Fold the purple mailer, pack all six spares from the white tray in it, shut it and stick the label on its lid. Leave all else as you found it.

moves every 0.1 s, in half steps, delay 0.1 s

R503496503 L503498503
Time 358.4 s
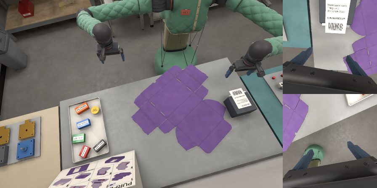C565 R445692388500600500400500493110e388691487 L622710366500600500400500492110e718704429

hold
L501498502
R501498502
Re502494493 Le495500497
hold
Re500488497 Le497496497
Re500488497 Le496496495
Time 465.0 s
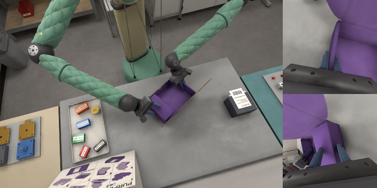C565 R506723322566575508440559446046e363652380 L551737361538583459427500432009e623655462

hold
hold
R505500503486500512500
R511504504474500522503
R512506505470500526500
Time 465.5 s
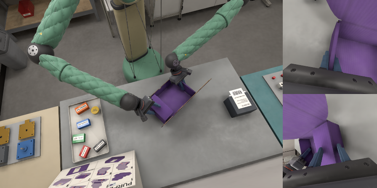C565 R506723322562579504437552443045e363651379 L551737361538583459427500432009e623655462

R508510506469502525500
R505512506467504520500
R502514506470504518496
R500516503473502515500e522510492
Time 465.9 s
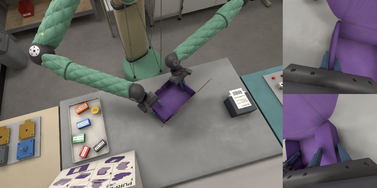C565 R507726322548586484429528435049e366650377 L551737361538583459427500432009e623655462

R498516501475502514489
R498518501473502515500
R500522503473500515490
R499524496480500507500
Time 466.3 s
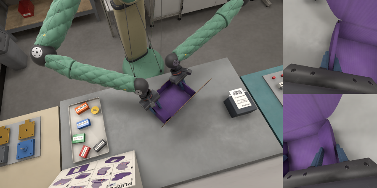C565 R506729322538586467426507433033e368651376 L551737361538583459427500432009e623655462

R503530495487500501490
R502530487492500497487
R504534483493500495500
R504540486
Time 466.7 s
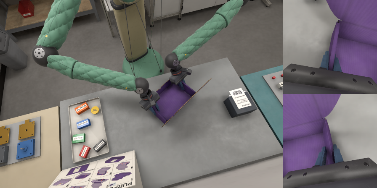C565 R506733320538583459427500432021e368654377 L551737361538583459427500432009e623655461

R499536493
R497528497
R497526497
R499524498499500498497
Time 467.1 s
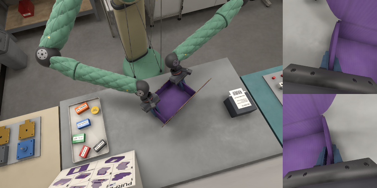C565 R507737319538583458426499432019e370657378 L551737361538583459427500432009e622655461

R500522497497500497490
hold
hold
R504520499496498495494
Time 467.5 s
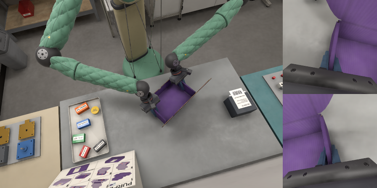C565 R506738318536583459426499433012e370657377 L551737361538583459427500432009e622656461

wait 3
R506518500496500495496
R506518500495500497500
R503518500487500503500
R500518497479500513500e521518497
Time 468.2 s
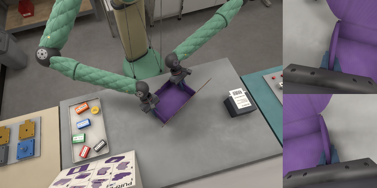C565 R506738318537583459426500433009e370656377 L551737361538583459427500432009e622656461

R499518496475500519500
R498518494472504522500
R496518493473506521500
R498518494476506518515
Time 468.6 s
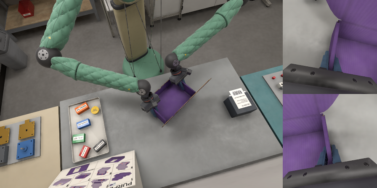C565 R505738318531582453429487431015e372656376 L551737361538583459427500432009e622656461

R498518494
R499518496484506509500
R500518497
R503518500493504501500
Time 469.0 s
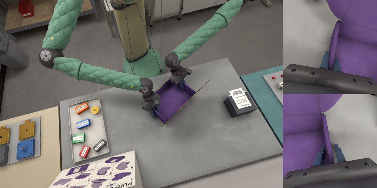C565 R504738317524581446430477433030e374658376 L551737361538583459427500432009e622656461

R505514503502504490500
R510510505511502480500
R511496506518502471500
R510484505519502470500
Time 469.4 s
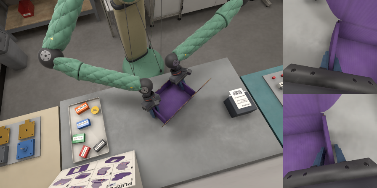C565 R505738318528582450428483432030e373658376 L551737361538583459427500432009e622656461

R505484503511502480500
R503490503
hold
R500494503499500498500
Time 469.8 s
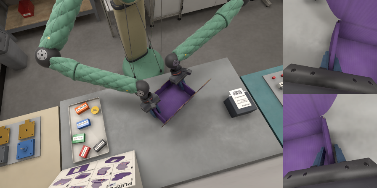C565 R506736318538582458426499432030e369656378 L551737361538583459427500432009e623655462

hold
hold
hold
R500496500500500500500
hold
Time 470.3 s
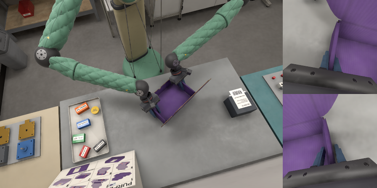C565 R506736318538582457426499432030e369656378 L551737361538583459426500432009e623655462

L501512502
R500498503 L500516500496502498500
L500518500
L501520502497502497500
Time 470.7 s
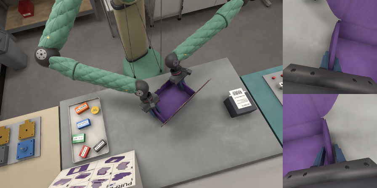C565 R506736318539582458426500432030e369656378 L551737361538583459426500433009e623655462

L504520502504500489500
L507520505511500480500
L509520508517500474500e459496459
L511520509521498469500e452490451
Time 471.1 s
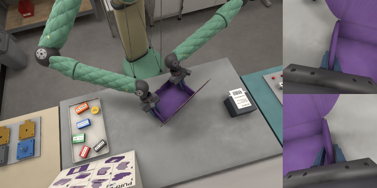C565 R506736318539582457426500432030e369656378 L551737361540583460425504434010e621655460

R501498502 L512520511520496472500
L512520511517494474516
hold
hold
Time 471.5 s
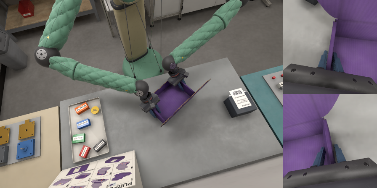C565 R506736318539582458426500432030e369656378 L551737361547582467425518437018e618652455

hold
L505518503499496490500
L503514500489496499500
L500510497478496511500
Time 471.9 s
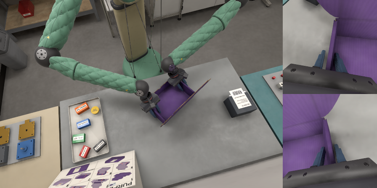C565 R506736318538582458426500432030e369656378 L552738362550582471426523437031e616652454

L499506496472496516500e521522530
L499504496472498519500
L502504499479500513500
L504504502
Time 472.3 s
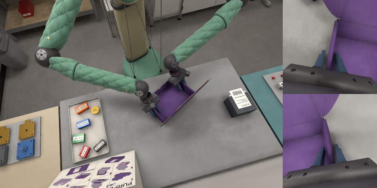C565 R506736318539582458426500432030e369656378 L550738360540583461426504433031e621655460

hold
hold
hold
L507504505496500498500
hold
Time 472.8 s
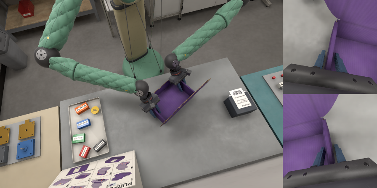C565 R506736318539582458426500432030e369656378 L550737360538583458426500433031e622655461

hold
L504506505
hold
R500498503500500500476
R498500504 L505508503
R495500504500502500500 L505510503
R495500504
